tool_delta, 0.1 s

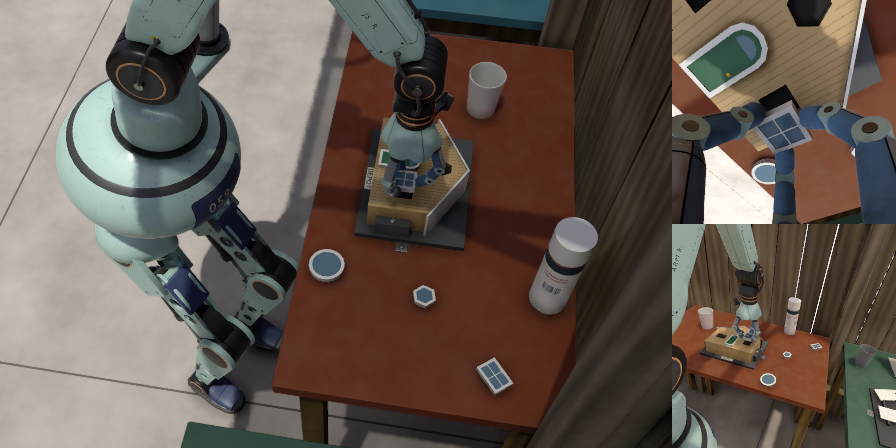R 124 1052 828, 0 100 0, 34 0 -94, 35, tips 0 -26 146, 18 11 145, -25 15 146. Base. Camera 1968, 0 82 57, 100 0 0

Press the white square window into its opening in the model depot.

R502496501501500499485t500512495i492495497m513486493 B500500500
